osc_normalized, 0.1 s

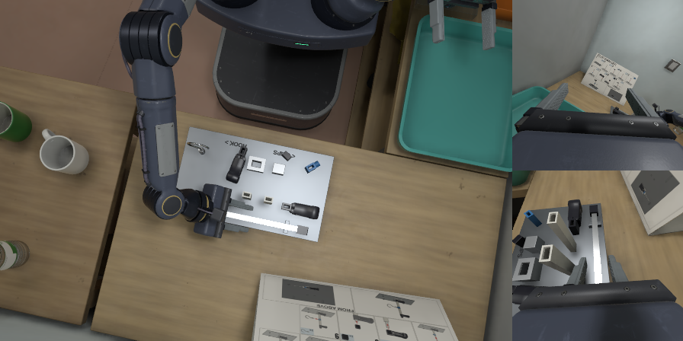R 642 10 25, 1 73 -68, 100 -1 0, 41. L 240 347 292, 97 22 -7, 23 -90 36, 110. Base. Camera 658 45 1104, -12 -3 -99, -21 98 0

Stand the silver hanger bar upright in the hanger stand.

[0.000, 0.000, 0.000, 0.000, 0.000, 0.000, 0.99, 0.000, 0.000, 0.000, 0.000, 0.000, 0.000, -1.00, 0.000, 0.000, 0.000]
